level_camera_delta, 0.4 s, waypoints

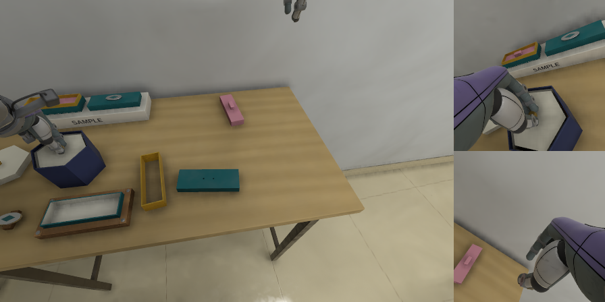R 134 131 477, 0 100 1, -16 -1 99, 15, tips 15 26 124, 15 67 125, 6 44 74, -10 40 66. L -384 339 286, -1 100 0, 63 0 -78, 4, tips 15 -37 124, 24 -56 125, 7 -57 125, -10 -42 56. Base. Camera 1283, 0 78 63, 100 0 0

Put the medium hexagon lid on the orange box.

R500500500500500500499t500500500i500500500m500500500r500500500 L498505500500500500496t503486495i498507498m499508496r500499500 B500500500
